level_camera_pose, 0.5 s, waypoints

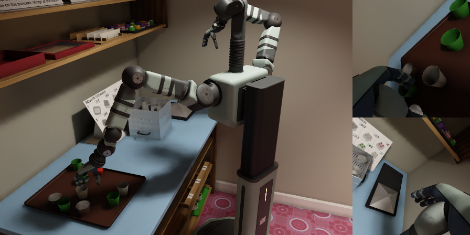R 181 345 1712, 0 100 -1, -66 1 75, 81, tips 13 -10 103, 18 89 104, 3 90 105, -11 90 102. L -381 758 1030, 0 100 0, 100 0 -5, 63, tips 13 -2 105, 20 -77 106, 5 -77 106, -9 -34 55. Base. Camera 863, -1 42 91, 100 3 0
R545586678500600499434501575081t500500500i500500500m500500500r500500500 L405690507500600500600500495063t500500500i500500500m500500500r500500500 B500500500

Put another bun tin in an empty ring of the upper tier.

L399696492500600500600500504063t500501500
